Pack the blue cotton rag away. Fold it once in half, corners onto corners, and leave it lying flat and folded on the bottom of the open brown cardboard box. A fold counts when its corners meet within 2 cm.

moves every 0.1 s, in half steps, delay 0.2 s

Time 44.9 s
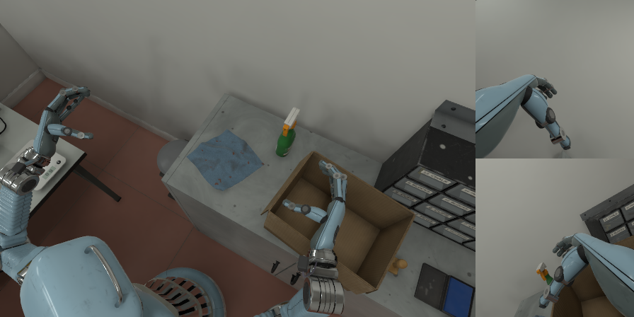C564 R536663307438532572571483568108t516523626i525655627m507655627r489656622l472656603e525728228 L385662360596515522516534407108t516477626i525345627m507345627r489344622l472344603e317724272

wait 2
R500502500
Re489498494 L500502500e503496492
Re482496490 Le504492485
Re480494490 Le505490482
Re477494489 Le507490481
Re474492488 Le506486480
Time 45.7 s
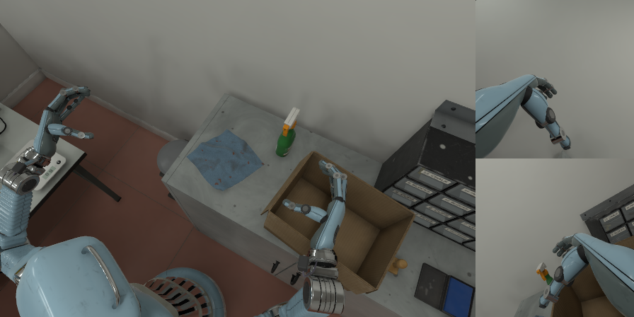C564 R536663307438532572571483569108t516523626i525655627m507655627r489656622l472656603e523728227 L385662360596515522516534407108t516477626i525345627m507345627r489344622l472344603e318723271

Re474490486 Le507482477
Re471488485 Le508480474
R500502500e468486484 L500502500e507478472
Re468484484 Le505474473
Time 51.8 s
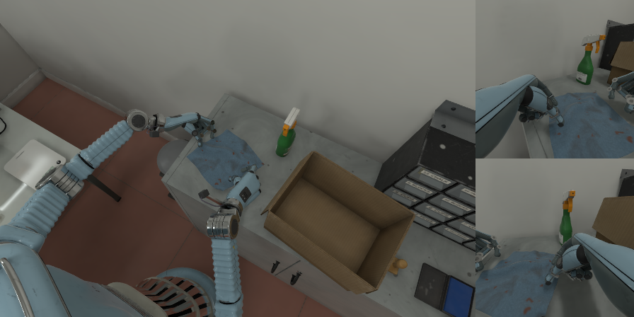C564 R493720337460578549576498565013t517561628i516612627m507569581r491562568l479561559e487717220 L462720373542577452424501435013t517439627i516388627m506431581r491437571l479439562e364689316

Rt499501500i500501500
Rt499502500
L500498500
R500496500 Lm500501500
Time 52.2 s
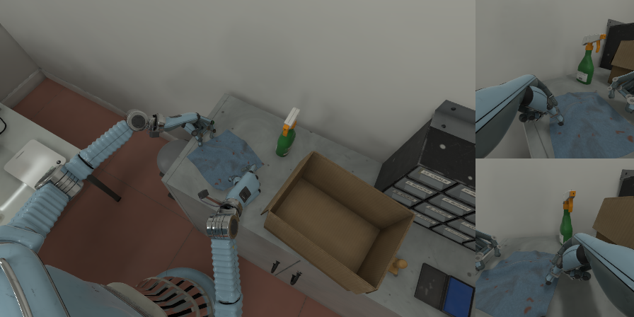C564 R493720337460578549576498565013t517562627i516614627m507569582r491563572l479561562e487717220 L462720373542578453424501435012t517437627i516386627m507430582r491437571l480439563e364689315

R502496499
hold
hold
R501518497500502500500 L501516502500504500500
R501534497500506500500 L500534504500506500500
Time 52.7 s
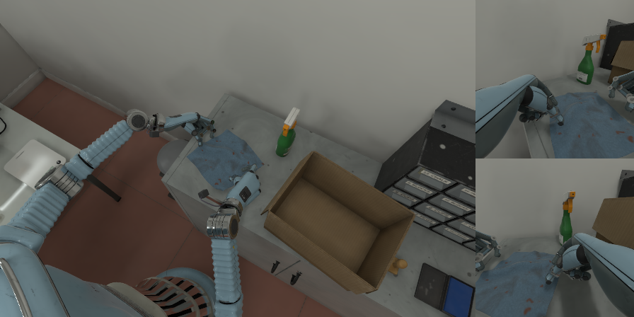C564 R493719337460578549576498565013t517563627i516614627m507569582r491563572l479561562e487717221 L462719373542578453424501435012t517437627i516386627m507430582r491437571l480439563e364689316

R502536499498506501500 L503536505500506500500
R502530499498504501500 L502530504501506502500
R501524497 L501524502
R499520498 L498518501500502500500
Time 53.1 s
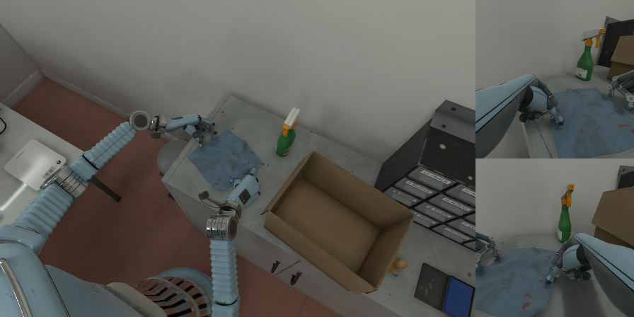C564 R493725337461578549578499563013t517563627i516614627m507569582r491563572l479561562e484718219 L462725374540577451422501438012t517437627i516386627m507430582r491437571l480439563e367690315

R499516498 L500516500
R500514500t499499500i500499500 L500514500t499500500i500503500m500501499
R502514499500502500500t499502500i500495500m500499498r499500498l501500499 L499514498t499497500i500505500m500501496r500500497l500500497
Rt499505499i501492499m500499496r500499496l501500497 Lt499495499i501507499r500501496l501500496
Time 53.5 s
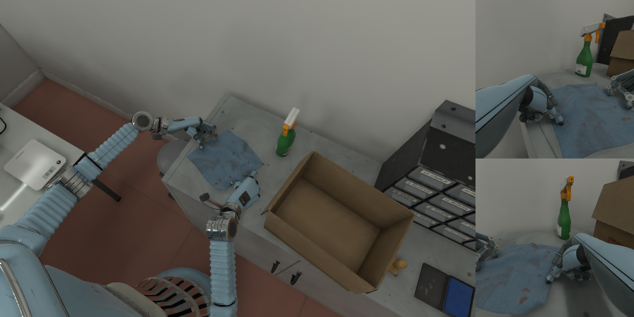C564 R493729337461578550578499562012t517563627i516614627m507569582r491563572l479561562e483718218 L462729374539577450420502440012t517437627i516387627m507430582r491437571l480439563e370691315

Rt499507499i501490499l501500496 Lm501501496
R500512500m501499496r500500496 Lm501501496r500500496l501500496
Rt498505499i500496500m501499496r500500496l501500497 Lt498497499i499502501m501501496r500500496
Rt498504499i499498500l500500498 Li499501501m500501497
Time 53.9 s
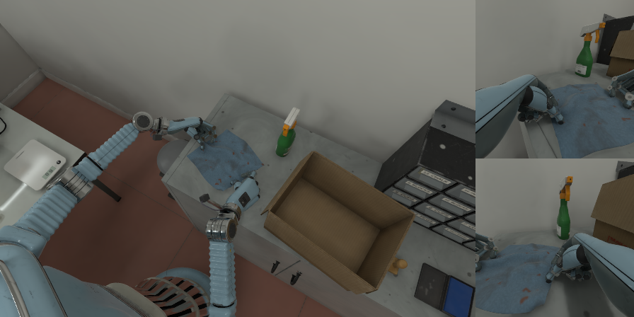C564 R493729337462577551578498562008t518565627i517609626m507569580r491562570l479561560e482719217 L462729374540577450420502440008t518435627i517391626m506431580r491438568l479439560e371691315

Rt498502500i499501501m500499499r499500500l501500500 Lt498499500i499499502m500501499r499500501l501500501
Rt498498500i499505501m500500502r499500503l501499504 Lt498501500i499496501m500500502r499498504l501501504
Rt498497500i499507501 Li499495501r499499505
Rt497496500i499508502m500500503r500500503l501499504 Li499494501m500500502r500498504l501501503
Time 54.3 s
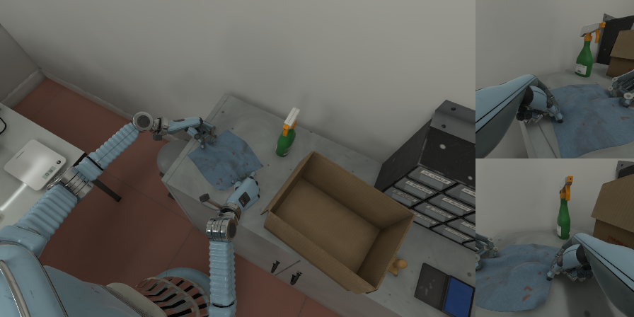C564 R493729337462577551579498562000t518570626i517604626m507569578r491562566l479561557e482719218 L463729374540577450420502440004t518432626i517394626m507431578r491438565l479439557e371691315

R503510501i499507502r500501502l500500502 Lt498501500i499494502m500500502r500500503l501500502
Rt496498498i500502500r500501502l500500502 Li499494502r500499502
Rt496498498 Li499493502l500499501
Rt497503496l501500501 Lt498501500i499493502
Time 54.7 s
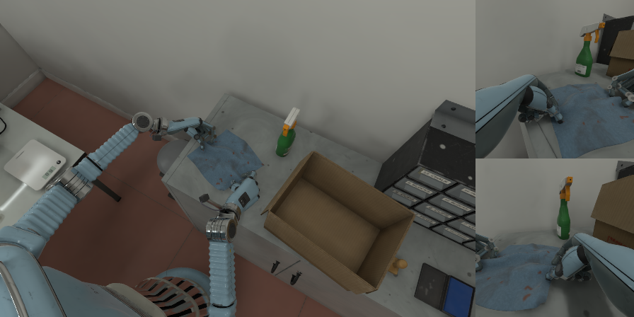C564 R493729337461577551578498562005t519568627i516611627m507569581r491562570l479560561e482719218 L462729374540577450420502440006t518433626i517392626m507431580r491437570l480440562e371691315

R500512500t497503494 Li499492502
Rt499504499i500499501 L500512500t498499500i499499501l501500500
Rt499502500i500493500m500499497r500501498l501500498 Lt499495499i500506500m500501498r500500498l501500498
Rt499504500i501486499m500499496r500499496l501500496 Lt500490499i501512499m500501496r500501496l501500496
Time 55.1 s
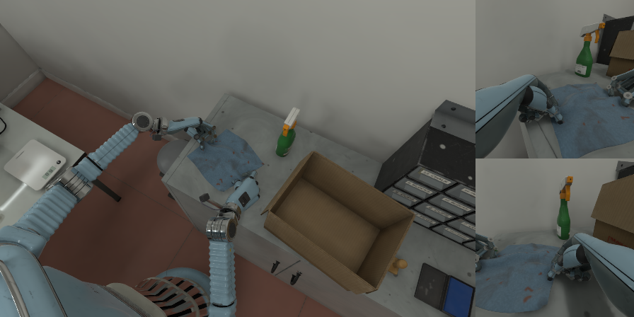C564 R493729337462577551579498562002t517573625i517612627m507570582r491563572l479560563e482719218 L462729374540577450420502440007t517434627i517390627m507431581r491437571l479439563e370691315

Rt500511498i502483497 Lt500488498i502515498
Rt500514498i502482496m501499496r500500496l501500496 Lt500487497i502515497m501501496r499500496l501500496
R500506500t499511496i501489498r500500496l501500497 Lt499490499m501501496r499500496l501500497
Rt499506497i500496500m500499496r499500496l501500497 L500506500t499493498i500503500m500501496l501500497
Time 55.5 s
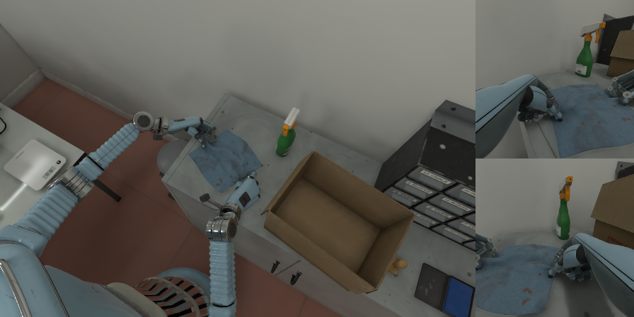C564 R494730337462577551579498562000t518577625i518601625m507570580r491562569l480561559e482719217 L463729374539577450420502440000t518428626i518399626m507431579r491437568l479439559e371691315

R503506501t498502498i500499501m500499496r499500496l500500497 Lt498497499i499498502m500501496r500500496l501500497
Rt497503499i500496501m501499497r499500498e509498500 L502506499t498496498i500500501m500501496r500500496l500500497
R503502501t497500500i500498501m501500499r500501501l501500501 L500504500i500501500m500501496l500500497
Rt497496502i499502502m501502500r500502504l501500502 L500502500r499500497l500500497
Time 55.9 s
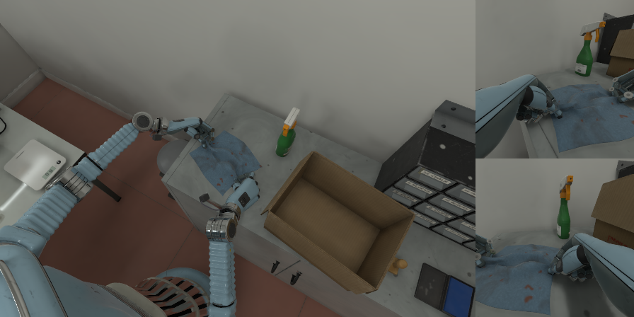C564 R493730337462577551579499562000t520582624i518597625m506567580r491561564l479561556e482719218 L462730374539577450420501440000t519423625i518405625m507430577r491438564l479439556e370691315

Rt497495501i499505501m500502501r500501505l501500508 Lr499499497l500499497
R500504500t497494501i500497501r499501506 Lt498493497i500505499m500501496
Ri500496501 Lt499489495i501510497r500498499l501499499
Rt497496501i500496501 Lt499486494i502514496r500498499
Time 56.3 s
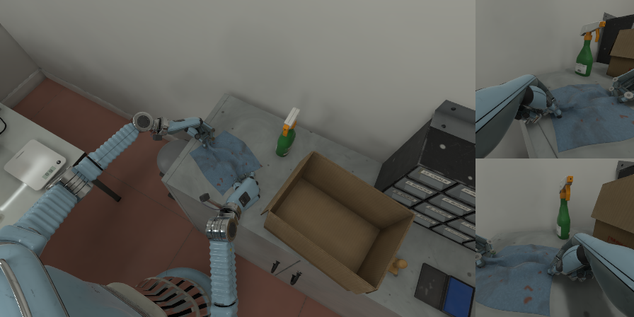C564 R493729337462577551579498562000t519580626i517599627m507567581r491562567l479561558e483718218 L462730374539578450420501440000t519422625i519405625m507430576r490438560l478439552e370691315

Rt497502501i500495501 Lt500484493i503516495m500501496
Ri500495500 L500502500t499487495i502513496r499498499l500500499
Ri501494500 Lt500486494i503516495m500501496
Rt498499500i501494500 Lt499488495i502514496m500501496
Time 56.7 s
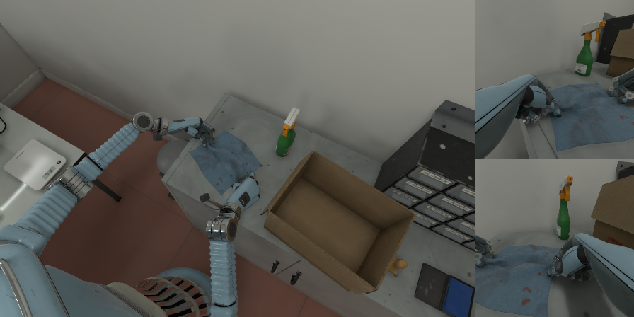C564 R494729337462577551579498562000t519577626i518598628m506568581r490563571l479561563e483718218 L462730374539578450420501440000t518421623i518405625m507429574r491436558l479438551e370691315

Rt498506498 Lt500486494i503516495
Ri501494499 Lt500488495i503514496r500500499
Rt498506498i500498499 Lt500486494i503516495m500500496
Rt498507497i501490496m500499499r500500499l501500499 Lt499489496i502514497
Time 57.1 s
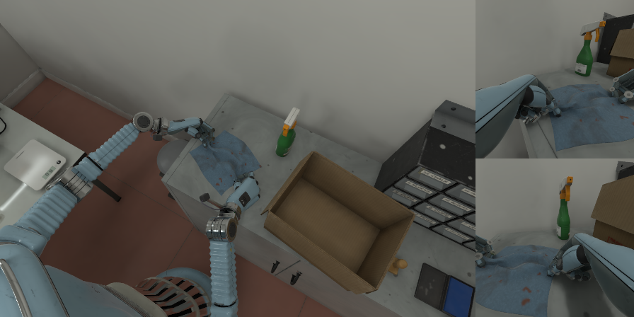C564 R494729337462577551579498562000t519578627i518595629m507570581r490563571l479561563e483718218 L462730374539578450420501440000t518420623i518405624m507429572r490435558l478438551e370691315

Rt499515494i503481492m501499496r500500496l501500496 Lt498494498i500509499m501500496r500499499l500499499
Rt500522490i505472487 Lt498496499i500506500
Rr500500496l501500496 Lt499496499
Rm500499496r500500496l501500497 Lt499493498i501509498m500501497l501500500
Rr500500496l501500497 Lt499491497i502511497r500500501
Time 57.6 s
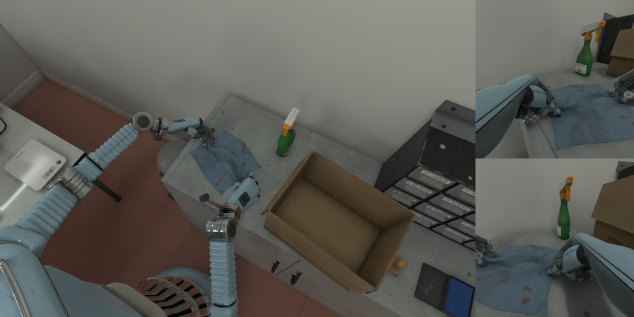C564 R493729337462577551578498562000t519580626i518594628m507570581r491563568l479561560e483718218 L462730374539578450420501440000t518420623i518404625m507429571r490435556l478437550e370691315

Rr500500496l501500497 Lt499489495i502514496l501501501
Rm500499496r499500496l500500497 L500502500t500487494i503516495
Rr499500496l500500497 Lt500485493i503518494
Rl500500497 Lt500486494
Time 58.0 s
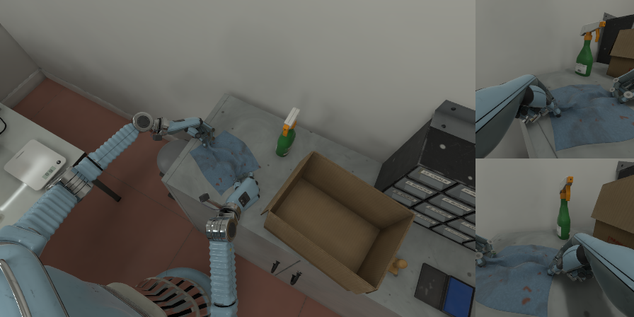C564 R493729337462577551578498562000t519580626i518594628m507570580r491562564l479561556e483718218 L462730374539578450420501440000t518420623i518404625m507429571r490435557l478437550e370691315

Rr500501498l500501497 Lt499489495i501517495
Rr500502498 Lt499495498i494512496m501501497l501500499
Lt500500501i493507498r499500499l501499499
Rl501500499 Lt502503502i497506498
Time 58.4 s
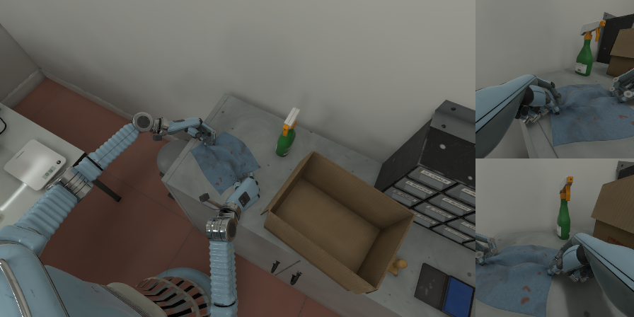C564 R493729337462577551579498562000t519580626i518594628m507570580r490562560l478562552e483718218 L462730374539578450420501440000t517414621i526405626m507428569r490435557l478438551e370691315

Rr499502499 Lt503499500i500509496m501501498
Lt501496498i501512495m501501497
Lt501494498i502513495r500500501l501501501
L500506500501498502500t500496500i501510496m501501498r500500502
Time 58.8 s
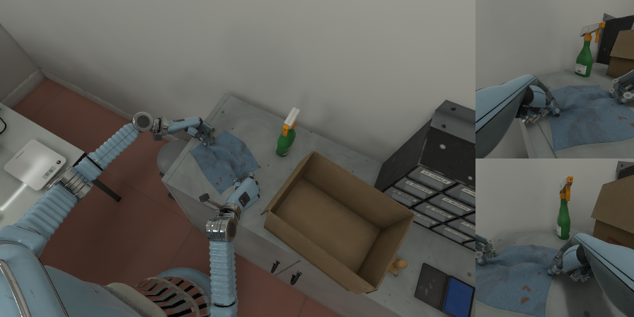C564 R493729337462577551579498562000t519580626i518594628m507570580r491563559l478562551e483718218 L462729374539577450420502440000t517418622i518403627m507430569r490435557l478437550e370691315

L498506501501496502500t499507505i500498500m501500502r501503504l501501505
L497506499500496500500t500512505i499484501m501502507r501503509l501500506
L499506498500494500500t499522504i499479501m500499511r500501512l501501507
L500506500t498522502i499478500m500498509
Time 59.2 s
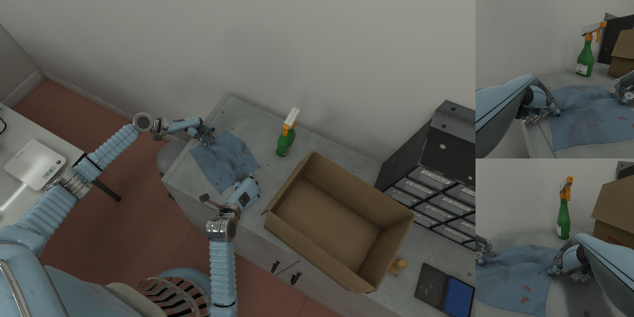C564 R493729337462577551579498562000t519580626i518594628m507570580r490565558l478562551e483718218 L462729374540578451421502438000t518418625i518402627m507433571r491437560l479438553e370691315

L500508500498496501500i499482500m500497505
L500508500498494501500t498507500i499487500m500499502r500499502l501500502
L499508498501494502500t497505498i499495500m501499501l501500502
L500512496501496502500t497502497i500504500r500500501l501500502
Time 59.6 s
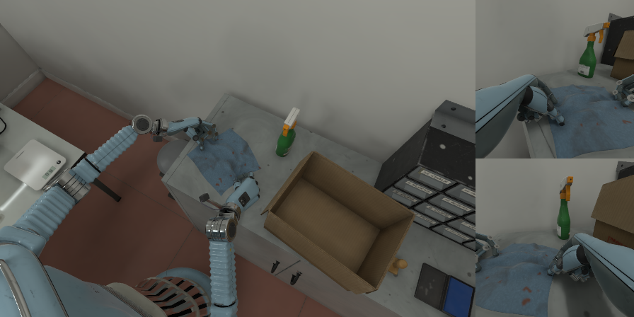C564 R493729337462577551579498562000t519580626i518594628m507570580r490565558l478562551e483718218 L462729374542577452424502435017t519438630i517378627m506432581r490437570l479439559e368692314

L498510496500494500500t497500496i500507500l501500502
L498508496500494500500t498500499i500505501
L499508498500496500500t499491499i501515499m500501497r500500497l501500499
L499508498499496503500t499485498i502523497m500501496r500501496l501500497
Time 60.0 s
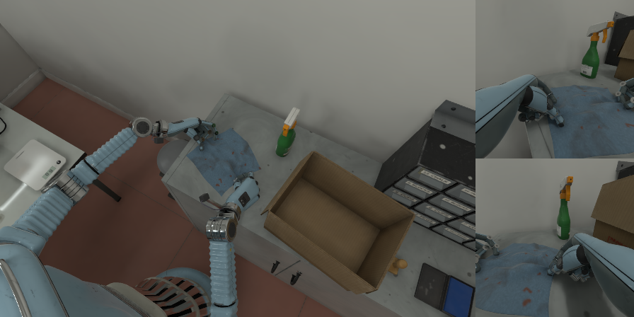C564 R493729337462577551579498562000t519580626i518594628m507570580r490565558l478562551e483718218 L462729374544577455427502432017t518438627i517378627m507430582r491437572l479439561e366692313

L498508496499496503500t499488499i501517499
L499506498500494500500t499489498i500509500m500501496r500500496l501500497
L500506500500494500500t498505501i498489503m500501502r500499502l500501504
L502502499t497515501i498484502r500500503l501501504
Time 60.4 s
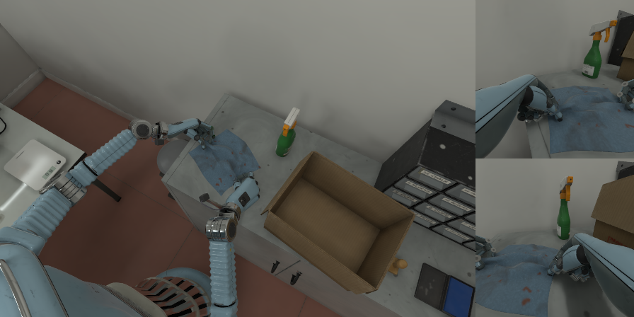C564 R493729337462577551579498562000t519580626i518594628m507570580r490565558l478562551e483718218 L462729374545578456429501430000t518428626i518398625m507430579r491438569l480439559e365693313

L502494499t497518500i499483501
L502486499501508502500t496511500i499495500r499499501l501500502
L506474504500522500500t498503499i500502500
L507472506500524500500t500495498
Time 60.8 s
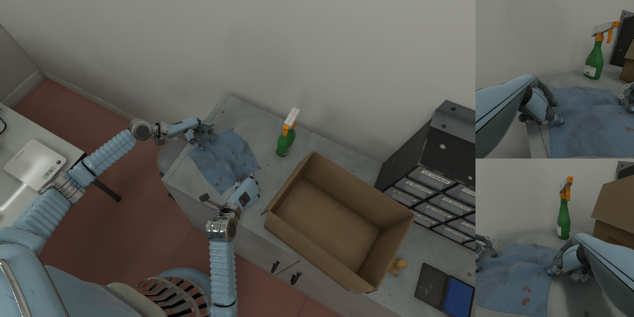C564 R493729337462577551579498562000t519580626i518594628m507570580r490565558l478562551e483718218 L462728374545578456430501429017t516440627i516382627m507431581r491438571l480440562e364693312

L505484502500514500500t501493498
hold
hold
hold
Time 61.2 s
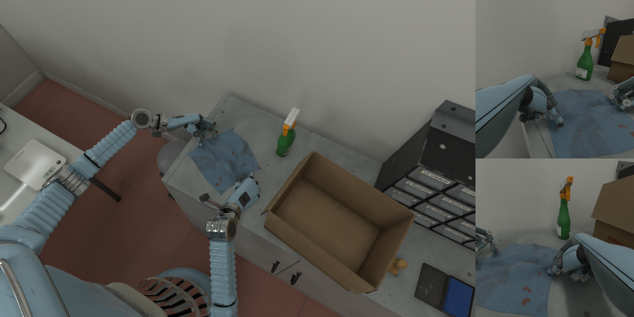C564 R493729337462577551579498562000t519580626i518594628m507570580r490565558l478562551e483718218 L463724374539578451421501438015t516440627i516385628m507430582r490437572l480440563e368689316

L501512511503506501500t499497499i500503500
L502522519503510501500
L504522514501508502500i500503500
L502518504t499499500
L500516500t500498500i501504500m500502497r500500497l500500497
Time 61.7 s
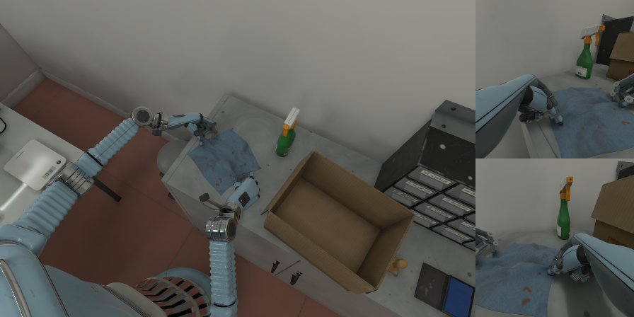C564 R493729337462577551579498562000t519580626i518594628m507570580r490565558l478562551e483718218 L463726376537578450419501442012t517437627i516387628m507430582r490437572l480440563e373688318

L500516500i501502500m500501500r500500499l501500500
Lt500495499i501505499m501501497r500500498l501500498
Lt500492499i501508499m501501496r500500496l501500496
Li500509499l501500496
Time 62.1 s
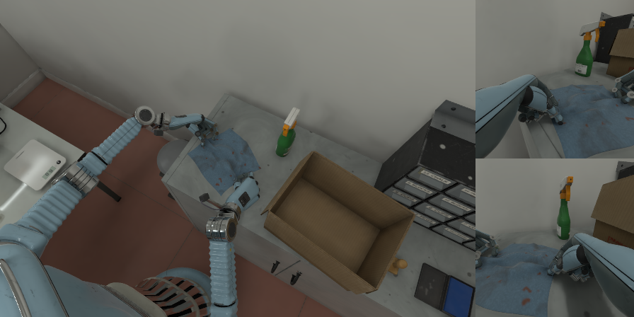C564 R493729337462577551579498562000t519580626i518594628m507570580r490565558l478562551e483718218 L463729377536579450418502443009t517436627i517390627m506431581r491437570l479440561e375688318

Lt499494499m500501496r500500496l501500496
Lt498496500m500501496r500500496l501500497
Lt498498501i499501501m500501497r500500497l500500498
L499510498t498501501i500498501m500500499r499500501l501500501
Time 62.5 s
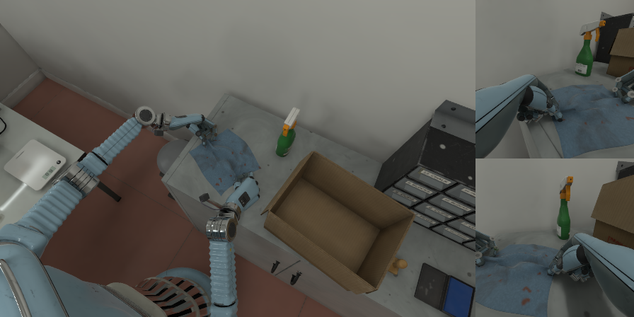C564 R493729337462577551579498562000t519580626i518594628m507570580r490565558l478562551e483718218 L463729377536579450418502443000t518430626i518397626m507431579r491438567l479439558e376688318

Rm501499496 L501512497t496504500i499496501m501498501r499498504l500500502
Lt496503499i499496500m501499503r499499505
Lt496504499i499497500r500498504l500500502
Lt496505500m500500502r500500503l501500502
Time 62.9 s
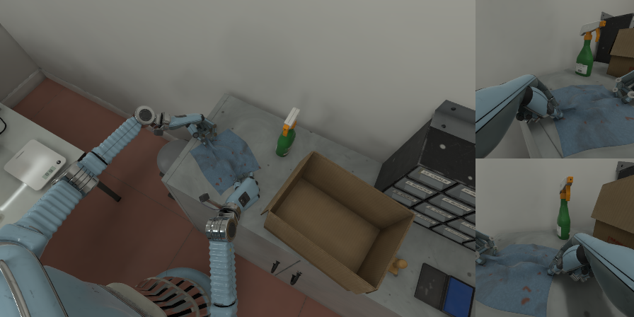C564 R493729337462577551579498562000t519580626i518594628m507570580r490565558l478562551e483718218 L463729377536579450418501443000t520426627i517396627m507432578r491438566l479439557e376688318

Lt496504500i500498501r500500503l501500502
Lt496504500l501500502
Lt497499500i500501500r500500501l501500503
L497512499t498495500i500505500m500500498r500500498l501500501
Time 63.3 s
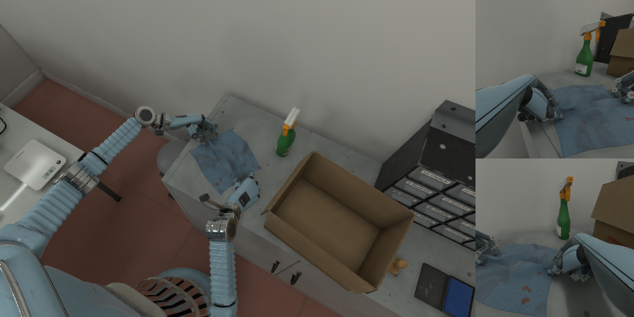C564 R493729337462577551579498562000t519580626i518594628m507570580r490565558l478562551e483718218 L463729377536578450418501443000t518428626i517394627m507432581r491437572l479439560e376688318

Lt499490498i501511498m500501496r500500496l501500498
L497510499t500484494i503519495m500501496l501500496
Lt500478491i504524492m500501496r500500496
Lt500481493i504519494m500501496r500500496l501500497
Lt499481493m500501496l501500497
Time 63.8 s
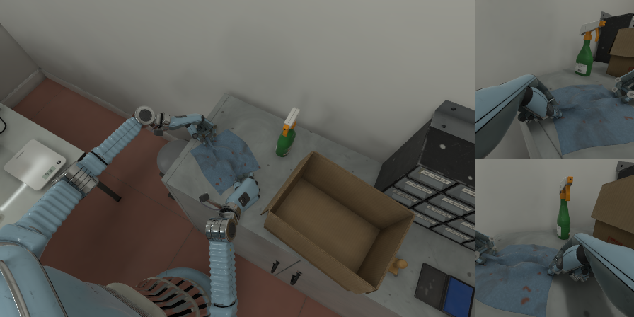C564 R493729337462577551579498562000t519580626i518594628m507570580r490565558l478562551e483718218 L463729377536579450418501443000t519421625i518403625m507431578r491437569l479439559e375688318

Li503519494m500501496r499500496l501500497
Lt498482492i498519493m500501496r499500496l500500497
Lm500501496r499500496l500500497
Lt500480491i499521492m501501496r500500496l500500497
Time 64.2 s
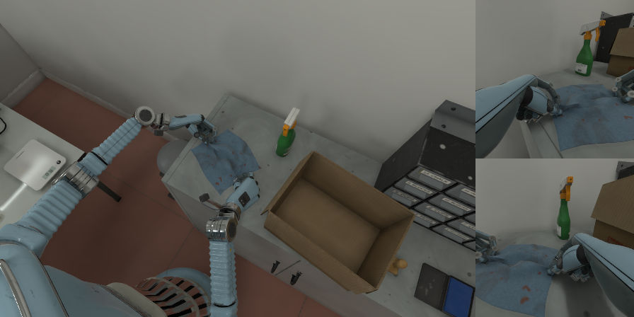C564 R493729337462577551579498562000t519580626i518594628m507570580r490565558l478562551e483718218 L463729377536579450418501443000t519418625i525405626m507429575r491438565l480439556e375688318

Lm501501496r500499497l500499497
Lt502479490m501501496
L499508498i502522492r499498498
L499508498
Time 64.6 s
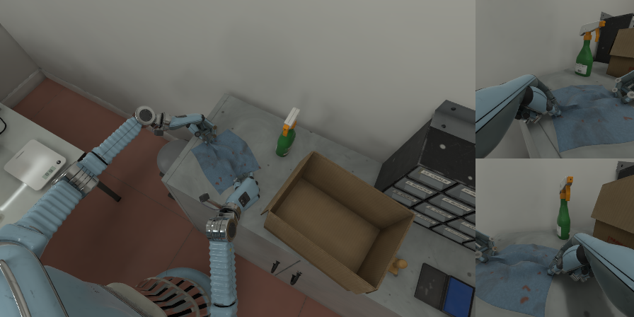C564 R493729337462577551579498562000t519580626i518594628m507570580r490565558l478562551e483718218 L463729377536579450418501443000t518418626i520404626m507426573r491438560l479438552e375688318

hold
Lr500498499
hold
hold
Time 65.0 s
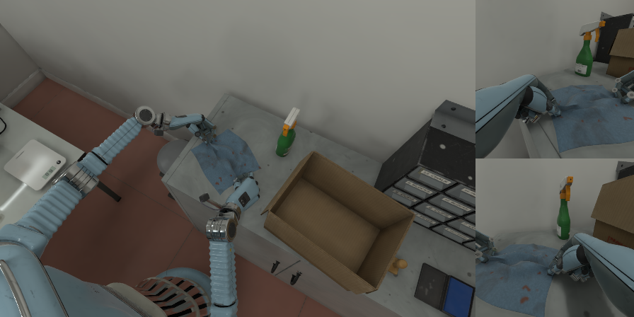C564 R493729337462577551579498562000t519580626i518594628m507570580r490565558l478562551e483718218 L463729377536579450418501443000t517418625i518404626m507426573r491436558l478438551e375688318

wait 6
R500498500 L497502499
R501488502499498498500 L496492500502498499500
R498460514505490496500t500520491i505475489 L484464503505488496500
R494434525507480492500t499516494i504479492r500501498l500501499 L474436505507478492500t501483492i503518494m500502497r499499499l500500499
R490424531509476491500t499512495i503484494l500501498 L465426505508472490500t501487494i502513496m500501497r499499498
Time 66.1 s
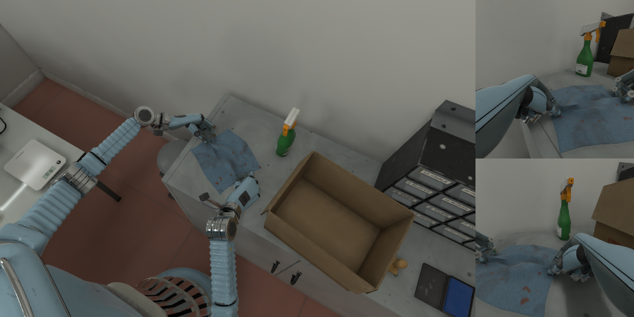C564 R493727338462578550578498563000t519580626i518594628m507570580r490565558l478562551e484718218 L463728377537579451419502441000t517418626i518404626m507426573r491435558l478438551e374688318

R490428535511474491500t499511496i503485495 L461428507509472487500t501485494i503515496r499500499
R487438543511476491500l501500500 L456436509509474487500t501483492i503517494m501502497
R484450551509478491500t498514494i502482493r500500501l501499501 L449448513508474490500t501481491i503519493l501500500e435494477
R482458557510478493500t498516493i502480492m500499496 L442456513508474490500t501478490i503522491e440494475
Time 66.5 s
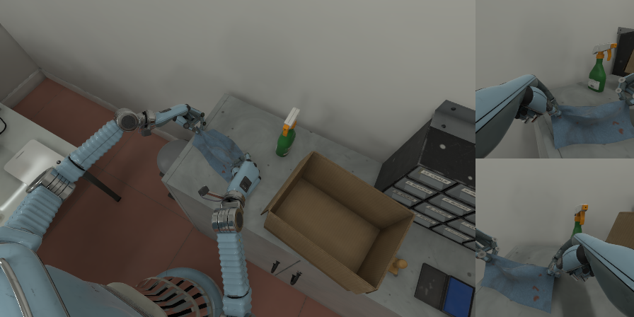C564 R491711345458577549564487576000t519579627i520594628m507570580r490565556l478563549e493713224 L455712380552579466433513426000t517419626i519405626m506425572r490435557l478438550e358689313

R485464553510480493500t499518492i504478490 L444464513508478490500e450500472
R490478531506488495500t500520491i505475489m500499496 L466480507506486493500
R498494510t499522490i504473488 L490494502501496497500t502476488i505524491
Rt499520491i504475489m501499496 Lt502476489m500504499
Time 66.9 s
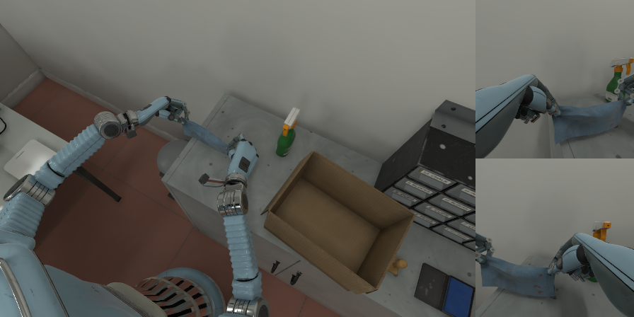C564 R487703356455576547552479583000t519580626i519594628m506570580r490565557l478563551e500706234 L445703383561577481448521417000t517419626i518405626m507424571r490435557l478438550e345688308

Rt499516493i504479492r499500499l500500499 Lt501480491i503519494m500503499r500499499l501499499
Rt498512495i502484494r499501498l500501498 Lt501484493i503515496m500502498l500499499
Rt498510496i502486495r499501499l500500499 Lt500486495i501512497
R497500499i503486495l501500500 Lm500503499l501500500
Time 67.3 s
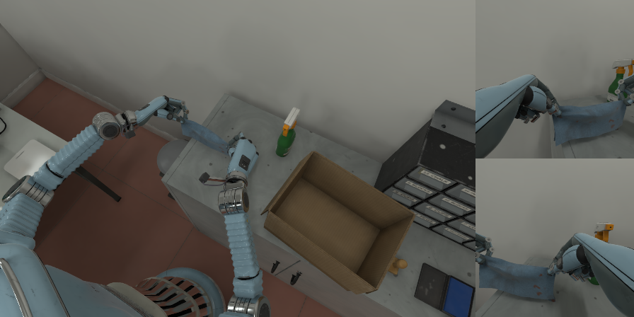C564 R487702357455576547550478584000t519580626i518594628m507569579r490565557l478563550e500706235 L444702383563576482449522417000t518419626i522405627m507424571r490435556l478437550e344689307

Rr500500501 Lr500500501
Rl501500501 Ll501501501
R500502500 L502500499m501503499
Rr500500501
